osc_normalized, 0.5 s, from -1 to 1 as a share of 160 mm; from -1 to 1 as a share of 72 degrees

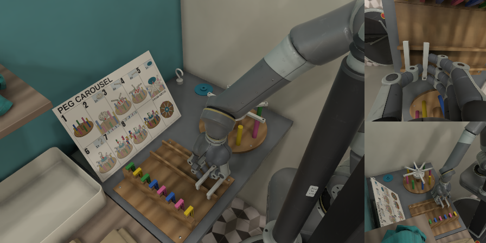R 163 369 55, 5 9 -99, 45 89 10, 7, tips 0 -16 175, 30 14 178, 0 14 178, -30 14 178. Base. Camera -388 292 847, 68 20 -71, 24 -97 -4

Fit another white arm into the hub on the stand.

[0.105, -0.039, 0.542, -0.018, 0.037, -0.556, 1.00, 0.000, 0.057, -0.039, 0.000, -0.037, -0.018, 0.000, -0.036, -0.013, 0.000, -0.034, -0.019, 0.000, 0.000, 0.000]
